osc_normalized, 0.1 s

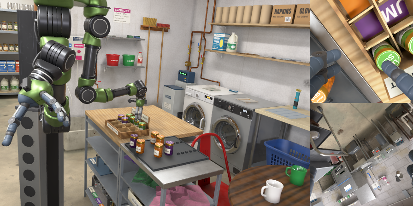R 287 -676 1304, 43 -70 -57, 88 19 43, 126, tips 0 -75 146, 12 74 147, -12 74 147. L 298 473 985, -1 0 -100, -5 100 0, 57, tips 0 38 145, 12 -36 146, -12 -37 146. Base. Camera 651 -1230 1549, -14 96 -25, 98 17 8

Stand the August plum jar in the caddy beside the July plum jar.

[0.000, 0.000, 0.000, 0.000, 0.000, 0.000, -1.00, 0.000, 0.000, 0.000, 0.000, 0.000, 0.000, 0.000, 0.000, 0.000, 0.111, -0.102, -0.002, 0.001, 0.000, -0.029, 0.09, 0.000, 0.000, 0.000, 0.000, 0.000, 0.000, 0.000, 0.000, 0.000, 0.000, 0.000, 0.000]
